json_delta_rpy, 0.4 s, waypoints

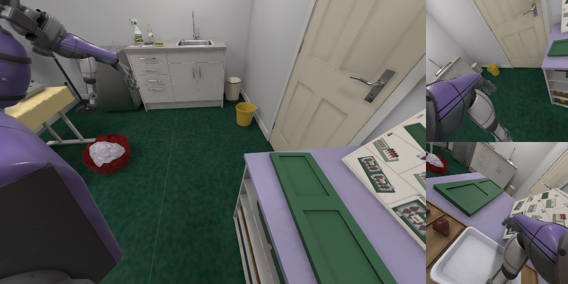R 380 -485 870, 0 1 -100, 79 62 1, 96, tips 15 -34 108, 21 127 109, 4 128 110, -13 128 107. L 349 470 1113, 0 0 -100, -100 0 0, 96, tips 15 12 123, 21 -106 124, 4 -106 125, -13 -107 122. Base. Head 32 42. Camera 167 44 1283, 62 39 -67, 53 -85 0

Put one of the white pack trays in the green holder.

{"right": {"position": {"x": -5.1, "y": -6.6, "z": -2.8}, "rotation": {"roll": -0.2, "pitch": 0.2, "yaw": 0.0}, "thumb": {"thumb_x": 0.1, "thumb_y": -0.2, "thumb_z": -0.2}, "index": {"index_x": 0.0, "index_y": -0.7, "index_z": -0.1}, "middle": {"middle_x": 0.0, "middle_y": 0.4, "middle_z": 0.0}, "ring": {"ring_x": 0.0, "ring_y": 0.4, "ring_z": -0.4}}, "left": {"position": {"x": 0.7, "y": 0.2, "z": 0.3}, "rotation": {"roll": 0.1, "pitch": 0.1, "yaw": 0.0}}, "base": {"forward": 0.0, "left": -0.1, "turn_left": 0.0}}
